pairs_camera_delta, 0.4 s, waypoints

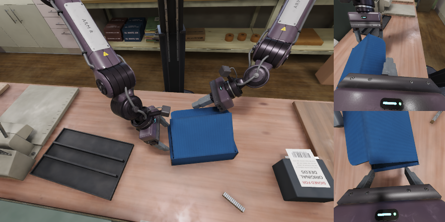R -5 91 577, 50 50 71, 0 82 -58, 86. L 106 -21 579, -79 39 48, 1 -77 64, 0. Base. Camera 1390, -7 -60 -80

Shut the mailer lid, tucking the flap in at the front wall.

R: position x=+0 y=+7 z=+12 rotation rx=-1.7 ry=-0.8 rz=+0.9 grip=-1 | L: position x=+0 y=+12 z=-7 rotation rx=+0.0 ry=+0.1 rz=-0.1 grip=+1 | base forward=+0 left=+0 turn_left=+0.0
